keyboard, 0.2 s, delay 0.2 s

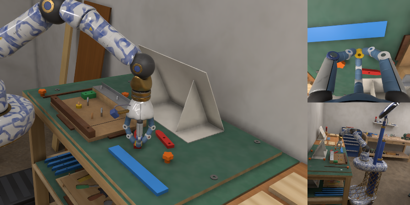R -10 518 888, 1 100 -1, -5 1 100, 18, tips 0 -16 146, 15 9 146, -15 8 146. Base. Camera 593, 3 39 92, 100 -8 0

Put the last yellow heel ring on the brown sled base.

> a28 w33 e6 x15
